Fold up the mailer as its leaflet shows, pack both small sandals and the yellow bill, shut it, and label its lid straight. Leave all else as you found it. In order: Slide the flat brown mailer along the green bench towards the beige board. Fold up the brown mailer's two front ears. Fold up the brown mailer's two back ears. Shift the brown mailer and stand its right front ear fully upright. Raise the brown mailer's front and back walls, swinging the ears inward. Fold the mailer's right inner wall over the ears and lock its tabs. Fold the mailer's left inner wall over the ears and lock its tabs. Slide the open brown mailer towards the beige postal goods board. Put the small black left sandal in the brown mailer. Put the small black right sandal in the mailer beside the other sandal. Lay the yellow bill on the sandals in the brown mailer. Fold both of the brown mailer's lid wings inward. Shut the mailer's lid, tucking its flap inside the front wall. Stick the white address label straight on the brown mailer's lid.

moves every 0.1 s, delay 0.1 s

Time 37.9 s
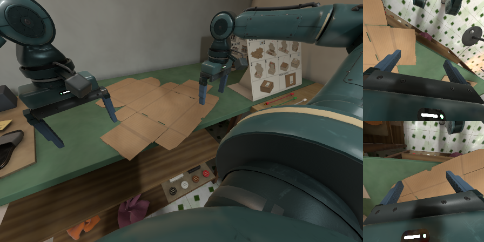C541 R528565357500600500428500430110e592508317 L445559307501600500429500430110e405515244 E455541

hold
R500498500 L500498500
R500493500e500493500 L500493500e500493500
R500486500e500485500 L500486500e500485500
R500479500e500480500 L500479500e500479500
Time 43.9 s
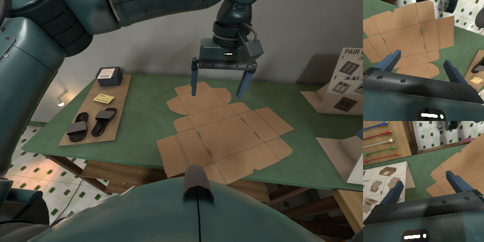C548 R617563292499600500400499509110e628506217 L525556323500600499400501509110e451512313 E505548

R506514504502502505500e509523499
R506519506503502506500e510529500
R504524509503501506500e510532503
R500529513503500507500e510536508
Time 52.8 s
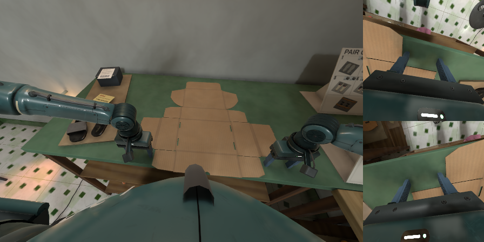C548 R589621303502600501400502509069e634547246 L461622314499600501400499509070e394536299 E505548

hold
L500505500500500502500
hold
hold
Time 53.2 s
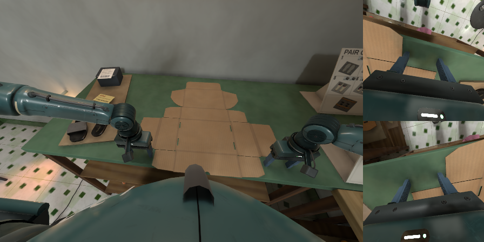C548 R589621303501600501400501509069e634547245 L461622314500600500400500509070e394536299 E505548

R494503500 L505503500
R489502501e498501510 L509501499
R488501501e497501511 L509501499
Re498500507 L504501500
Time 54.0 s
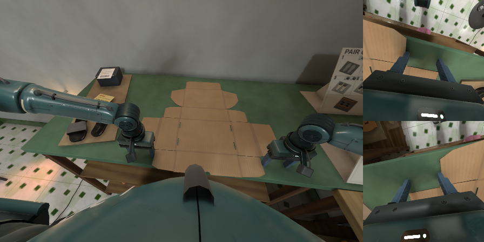C548 R587620302503600500400503509069e633546247 L463621313498600500400498509070e396536300 E505548

R493479501 L506479500
R491478501 L509477499
R487477501 L512477499e505487503
R483478502 L515478499e511486506
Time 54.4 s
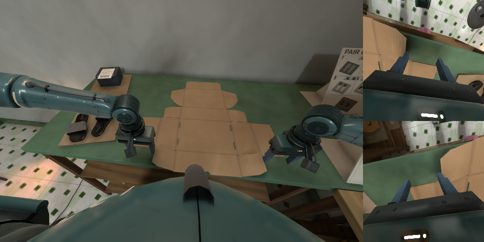C548 R585612302503600500400503509069e633545248 L464613313498600500400498508070e396532300 E505548

R478479503 L521479499
R473482504 L526482498
R467488504 L532488498
R463494505 L536494498
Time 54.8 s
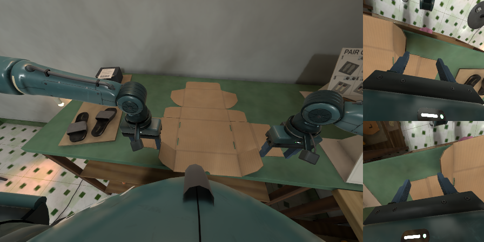C548 R578604303503600500400503509069e632544254 L471604313498600500400498508069e402527304 E505548

R462501504500500501500 L536498498500500499500
R463505504500500502500e485505530 L535503497500499498500
R466512503 L534511497
R470518504 L531518498500500499500e532507512
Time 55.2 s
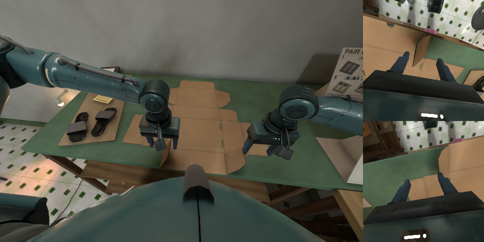C548 R562602304501600500400501509070e626546266 L487603311499600500400499508070e415527311 E505548

R475525502 L525524499
R480528502 L520527499
R486527501 L514527499
R490523501 L509524499
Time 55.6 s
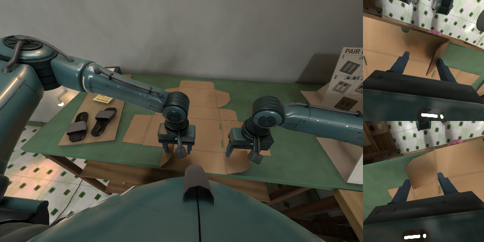C548 R551611306501600500400501510070e619552276 L499612310499600500400499508070e428532315 E505548

R495514500 L504514500
R498505500 L501505500
hold
hold
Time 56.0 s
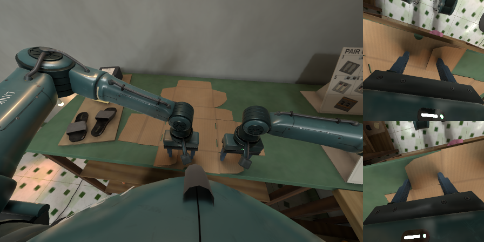C548 R548618306501600500400501509070e617556277 L501618310500600500400500508070e431536316 E505548

R507482500 L492483501
R516465499 L483466501
R528462497 L472463502
R536472497e524478470 L464472504e462480486
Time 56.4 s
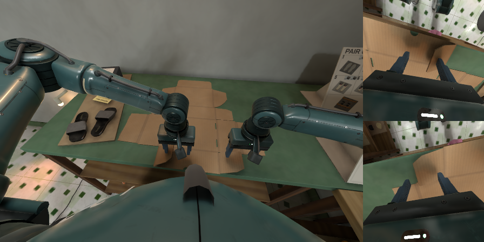C548 R553608306500600500400500509070e620552275 L496609310500600500400500508070e426532315 E505548

R543485503500500499500 L459485511500500501500
R545496511 L458496519
R539503524 L466504530499500502500
R531506535500501499500 L476506540
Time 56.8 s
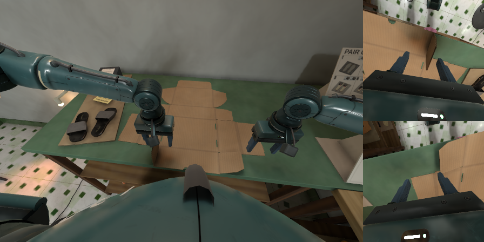C548 R568603307501600500400501509070e628546262 L481604315500600500400500508070e409527308 E505548

R525508541 L484507545500500501500
R522507544500500499500 L487507547e503503502
R520507544 L489507547
R519507545 L490507547
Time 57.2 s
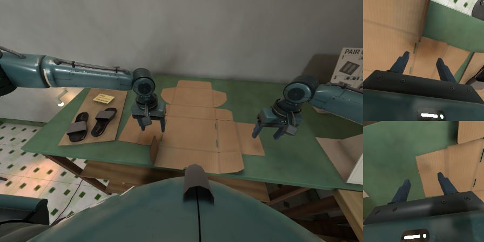C548 R581606326502600500400502510070e626547265 L472607336498600500400498508070e406529307 E505548

R519507545 L489508547
R519507545e482501526 L489508547
R519508544 L489508548
R518510544 L491510547
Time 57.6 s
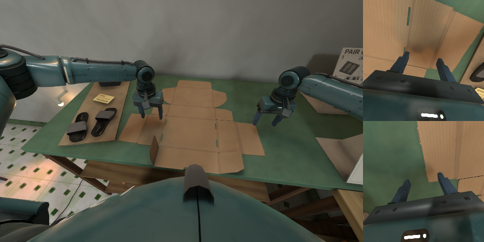C548 R589609345502600500400502510070e620548276 L468610356499600500400499508070e411533310 E505548

R514519540 L494519542
R509527534 L497527535
R505527521 L499527521e522516506
R502520508 L500520508
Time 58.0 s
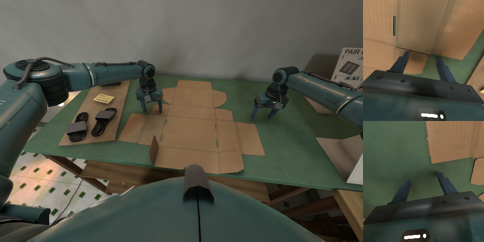C548 R594618361501600500400501510070e608552287 L465619373499600500400499508070e422541314 E505548

R500510500 L500509500
R499505500500500499500 L500509499500500501500
hold
hold
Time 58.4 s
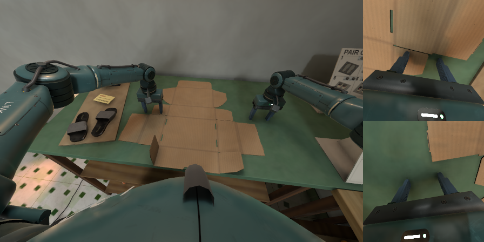C548 R595621363501600501400501510070e606554289 L465621374500600501400500508070e425543315 E505548

R494494501
R488485502
R477486505500501499500
R469496505
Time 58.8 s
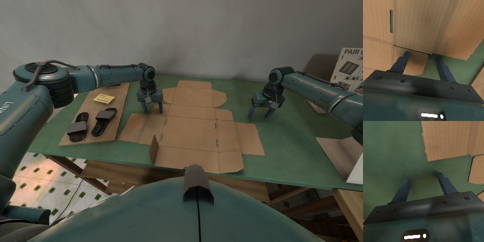C548 R591616363502600500401502510070e606552290 L465621374500600500400500508070e424543315 E505548

R464502506500501500500e486499511
R467505506500502500500e485499511
R479511504
R493517502
